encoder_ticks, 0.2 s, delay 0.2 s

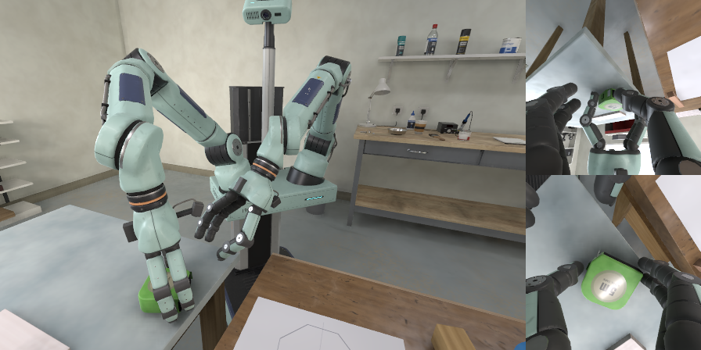R joints 45 30 35 88 -52 75 -25, 586 -457 28, 5 13 -99, 100 3 5, 95, tips 0 -62 176, 15 51 178, -15 60 178. L joints -44 55 1 79 -1 34 -137, 555 -358 66, 15 -58 -80, 97 26 0, 60, tips 0 12 177, 15 -70 178, -15 -70 178. Torso joints 432. Camera 1002 -450 395, -87 36 -34, 38 92 1
2563,2388,2444,3051,1451,2904,1764,95,0,-62,176,15,51,178,-15,60,178,1552,2674,2063,2945,2036,2434,490,60,0,12,177,15,-70,178,-15,-70,178,432

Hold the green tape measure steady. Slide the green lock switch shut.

2557,2377,2410,3051,1479,2878,1925,104,0,-64,176,15,62,178,-15,63,178,1554,2708,2071,2909,2034,2432,487,60,0,12,176,15,-70,178,-15,-70,178,432
